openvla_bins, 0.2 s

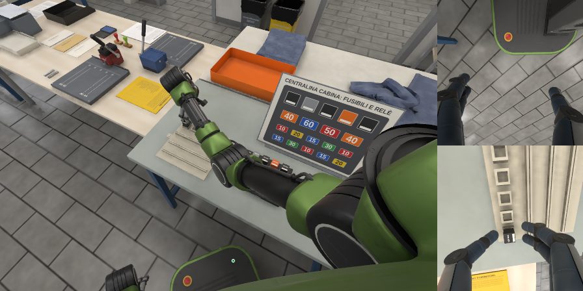R -120 -128 889, -3 62 79, -48 68 -55, 38, tips 0 -28 145, 12 27 146, -12 27 146. L -272 577 740, -4 53 85, 24 83 -51, 126, tips 0 75 145, 12 -74 147, -12 -74 147. Base. Head -21 56. Camera 1566, 0 -55 -83

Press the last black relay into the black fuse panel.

118 133 148 130 129 127 77 128 128 128 128 128 128 128 128 128 128 128 128 128 128 128 255 128 128 128 128 128 128 128 128 128 128 128 128 128 128
